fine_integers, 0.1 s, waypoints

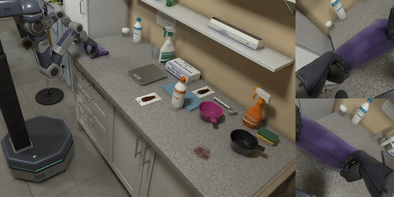R 439 -88 941, -9 8 -99, 100 0 -9, 10, tips 15 35 124, 22 60 126, 4 61 125, -13 59 122, -28 63 110. L 438 113 941, -9 -8 -99, -100 -1 9, 10, tips 15 -35 124, 21 -60 125, 4 -60 125, -13 -60 122, -29 -62 110. Base. Camera -212 -1511 1797, 52 59 -62, 80 -59 10
43947,-8797,94131,-21360,-21380,80,1012,1533,3526,12390,2179,6020,12564,429,6057,12488,-1258,5936,12167,-2831,6308,11016,43779,11325,94125,21485,-21201,-138,1017,1546,-3481,12386,2055,-5975,12540,374,-6021,12549,-1261,-6039,12165,-2871,-6153,11000,0,0,0

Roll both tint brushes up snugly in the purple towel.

43965,-8736,94224,-21349,-21389,63,2087,1559,2780,12400,2074,6535,12491,423,6547,12503,-1209,6372,12195,-2768,6336,10878,43825,11322,94273,21525,-21242,-56,2015,1499,-2854,12479,2108,-6507,12532,384,-6524,12541,-1264,-6407,12108,-2665,-6328,10860,25,27,1
